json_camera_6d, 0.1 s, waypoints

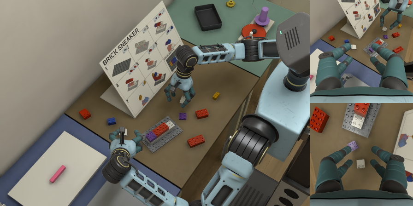R 96 -15 1645, -10 71 70, -87 -41 29, 44, tips 19 -30 132, 19 30 131, -19 30 131, -19 -31 131. L -96 119 1414, 9 -36 93, 100 6 -7, 44, tips 19 30 131, 19 -30 131, -19 -31 131, -19 30 131. Base. Camera 1446, -2 -56 -83
{"right": {"position": [0.096, -0.015, 1.645], "rotation": [-0.487, 0.574, -0.658, -0.867, -0.406, 0.288], "gripper": 0.044, "thumb": [0.019, -0.030, 0.132], "index": [0.019, 0.030, 0.131], "middle": [-0.019, 0.030, 0.131], "ring": [-0.019, -0.031, 0.131]}, "left": {"position": [-0.096, 0.119, 1.414], "rotation": [0.029, -0.932, -0.362, 0.996, 0.058, -0.069], "gripper": 0.044, "thumb": [0.019, 0.030, 0.131], "index": [0.019, -0.030, 0.131], "middle": [-0.019, -0.031, 0.131], "ring": [-0.019, 0.030, 0.131]}, "base": [0.000, 0.000, 0.000]}

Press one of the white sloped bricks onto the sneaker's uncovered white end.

{"right": {"position": [0.118, -0.026, 1.685], "rotation": [-0.399, 0.758, -0.516, -0.917, -0.322, 0.235], "gripper": 0.044, "thumb": [0.019, -0.030, 0.132], "index": [0.019, 0.030, 0.131], "middle": [-0.019, 0.030, 0.131], "ring": [-0.019, -0.030, 0.131]}, "left": {"position": [-0.096, 0.119, 1.413], "rotation": [0.033, -0.934, -0.356, 0.996, 0.061, -0.068], "gripper": 0.045, "thumb": [0.019, 0.030, 0.131], "index": [0.019, -0.031, 0.131], "middle": [-0.019, -0.031, 0.131], "ring": [-0.019, 0.030, 0.131]}, "base": [0.001, 0.001, 0.001]}
